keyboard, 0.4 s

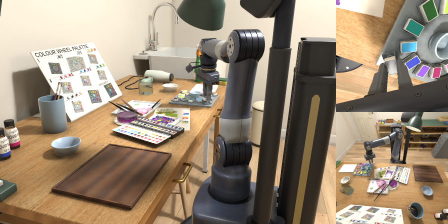R 173 354 1276, 2 99 15, -41 -13 90, 19. Base. Camera 402, 0 32 95, 100 1 0

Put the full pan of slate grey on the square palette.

> d1 f2 q1 x9
